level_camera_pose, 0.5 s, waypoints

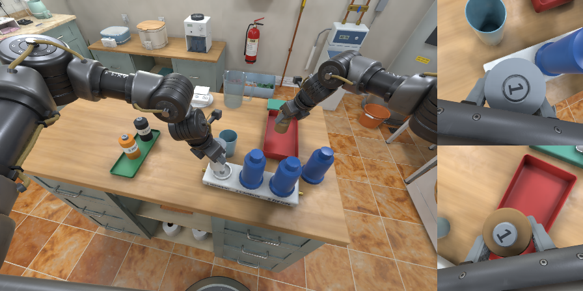R 262 500 578, -18 91 38, 91 0 41, 54. L -7 500 393, 32 91 27, 65 0 -76, 54. Base. Head 5 49. Camera 634, 0 75 66, 100 0 0
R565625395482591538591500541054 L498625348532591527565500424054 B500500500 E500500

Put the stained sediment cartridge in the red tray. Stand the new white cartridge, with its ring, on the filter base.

R579630405487590541595500530044 L502627348532590528564500424044
